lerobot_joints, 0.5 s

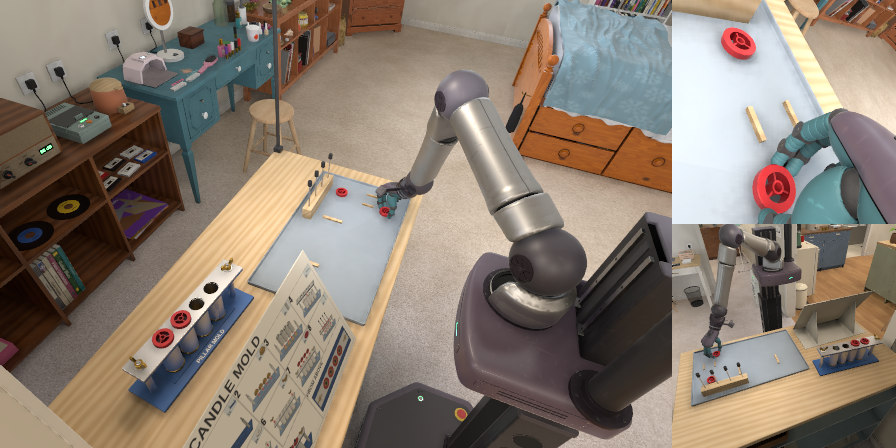R joints 48 67 -10 91 -28 -18 31, 396 -457 22, 0 0 -100, 63 -78 0, 36, tips 15 20 124, 24 71 125, 7 71 125, -10 41 59, -21 41 53. Torso joints 859. Base. Camera 279 539 891, 20 -69 -70, -93 -35 8
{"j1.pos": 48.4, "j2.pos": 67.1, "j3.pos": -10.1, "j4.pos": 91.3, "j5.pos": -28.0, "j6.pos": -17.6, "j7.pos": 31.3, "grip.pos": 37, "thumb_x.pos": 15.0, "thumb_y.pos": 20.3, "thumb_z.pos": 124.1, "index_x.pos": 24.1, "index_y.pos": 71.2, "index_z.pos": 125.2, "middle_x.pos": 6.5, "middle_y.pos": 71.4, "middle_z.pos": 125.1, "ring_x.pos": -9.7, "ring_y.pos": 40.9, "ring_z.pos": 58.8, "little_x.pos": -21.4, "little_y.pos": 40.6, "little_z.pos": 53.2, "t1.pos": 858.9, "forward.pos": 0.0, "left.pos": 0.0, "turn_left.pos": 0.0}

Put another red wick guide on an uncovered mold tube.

{"j1.pos": 41.2, "j2.pos": 56.4, "j3.pos": -9.8, "j4.pos": 101.9, "j5.pos": -30.9, "j6.pos": -17.9, "j7.pos": 30.8, "grip.pos": 22, "thumb_x.pos": 14.9, "thumb_y.pos": 27.4, "thumb_z.pos": 123.1, "index_x.pos": 23.6, "index_y.pos": 67.8, "index_z.pos": 125.1, "middle_x.pos": 6.5, "middle_y.pos": 69.0, "middle_z.pos": 124.6, "ring_x.pos": -10.7, "ring_y.pos": 42.7, "ring_z.pos": 56.6, "little_x.pos": -21.1, "little_y.pos": 41.4, "little_z.pos": 52.5, "t1.pos": 858.5, "forward.pos": 0.0, "left.pos": 0.1, "turn_left.pos": 0.0}
